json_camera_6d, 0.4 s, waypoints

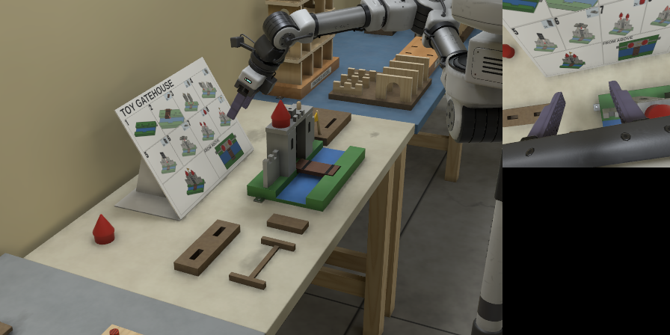R -29 -141 1603, -42 70 57, 40 -42 81, 62. Base. Camera 839, -4 -89 -45
{"arm": {"position": [-0.029, -0.141, 1.603], "rotation": [-0.815, -0.570, 0.104, 0.399, -0.422, 0.814], "gripper": 0.062}, "base": [0.000, 0.000, 0.000]}

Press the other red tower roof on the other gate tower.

{"arm": {"position": [-0.139, -0.061, 1.550], "rotation": [-0.835, -0.550, 0.030, 0.316, -0.434, 0.843], "gripper": 0.062}, "base": [0.000, 0.000, 0.000]}
